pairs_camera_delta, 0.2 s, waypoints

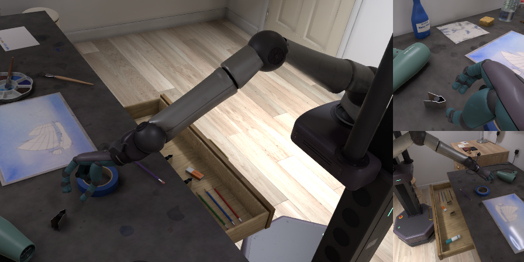R -300 152 1044, -42 90 11, -87 -43 23, 32, tips 15 23 124, 23 70 125, 7 70 125, -10 40 66, -21 39 60. Camera 1628, 11 -78 -62

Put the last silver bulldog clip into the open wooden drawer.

position x=-3 y=+2 z=-2 rotation rx=-0.1 ry=-0.1 rz=+0.1 grip=+1 thumb thumb_x=+0 thumb_y=-1 thumb_z=+0 index index_x=+0 index_y=+1 index_z=+0 middle middle_x=+0 middle_y=+0 middle_z=+0 ring ring_x=+0 ring_y=+0 ring_z=+0 little little_x=+0 little_y=+0 little_z=+0
